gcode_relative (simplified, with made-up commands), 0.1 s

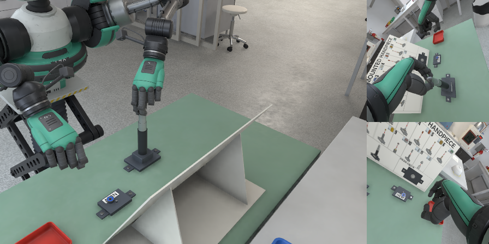R 530 -235 153, 3 7 -100, 100 0 3, 11, tips 17 28 106, 18 66 107, 6 43 75, -9 40 66, -21 39 60. L 502 13 183, 0 -1 -100, -49 87 -1, 11, tips 15 -33 124, 24 -59 125, 6 -59 125, -10 -43 56, -22 -42 51. Base. Camera 1066 -528 656, -51 66 -55, 76 64 6

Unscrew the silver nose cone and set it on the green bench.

T2 G91 G1 X-0.4 Y-0.2 Z0.1 A-0.3 B0.4 C9.5 S0.0
T2 M100 (index) 0.6 -1.0 -0.1
T2 M100 (middle) -0.4 -1.1 0.0
